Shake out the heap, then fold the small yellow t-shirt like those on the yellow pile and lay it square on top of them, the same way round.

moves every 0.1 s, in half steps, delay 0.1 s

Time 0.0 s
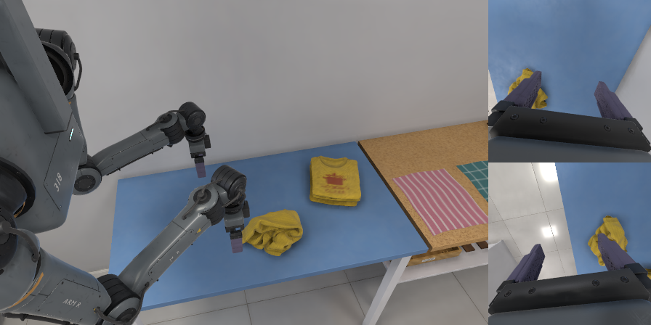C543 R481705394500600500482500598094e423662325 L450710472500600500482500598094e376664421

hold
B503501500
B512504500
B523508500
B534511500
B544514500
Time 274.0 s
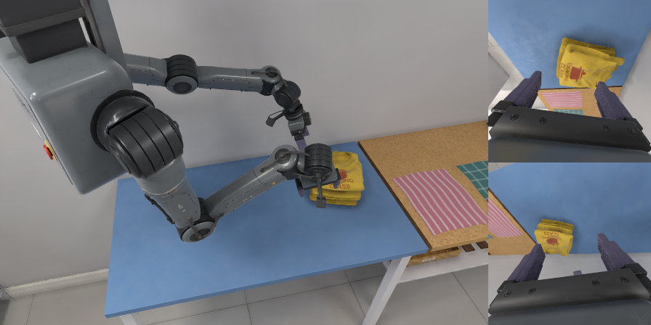C543 R546696429516591539403521491093e457678389 L546704491534594495514500599094e445627486

hold
hold
hold
hold
hold
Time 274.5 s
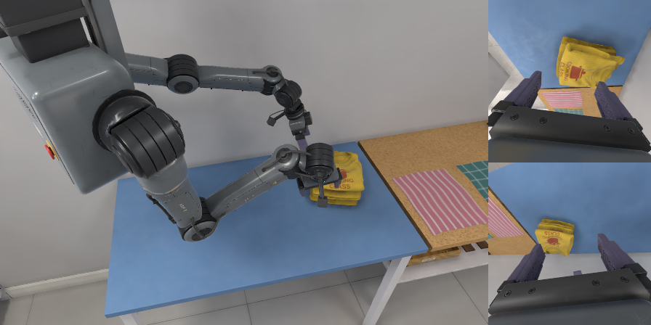C543 R546696428516591539403521491093e457678389 L546704491534594495514500599094e445627486

hold
hold
hold
hold
hold
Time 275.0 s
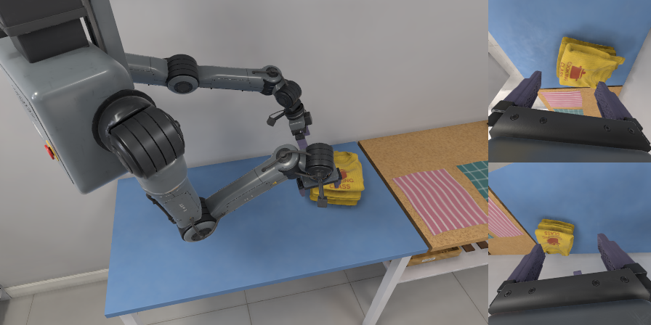C543 R546696428516591539403521491093e457678389 L546704491534594495514500599094e445627486

done
